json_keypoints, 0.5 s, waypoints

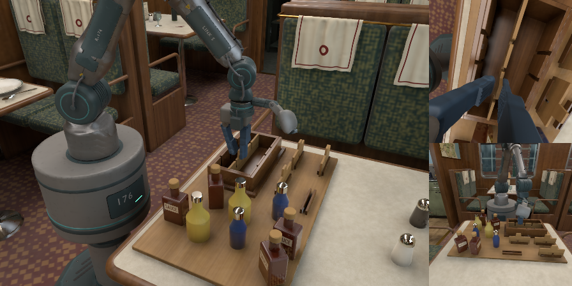R 433 229 74, 2 1 -100, 99 16 2, 13. Base. Camera 901 -526 619, -52 69 -50, 80 60 -1
{"arm": {"points": [430.8, 228.1, 194.1, 416.5, 226.5, 73.8, 449.1, 231.7, 74.4]}, "base": [0.0, 0.0, 0.000]}

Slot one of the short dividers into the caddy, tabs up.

{"arm": {"points": [445.8, 242.4, 255.8, 431.3, 240.4, 135.6, 463.9, 245.7, 136.1]}, "base": [0.0, 0.3, 0.000]}
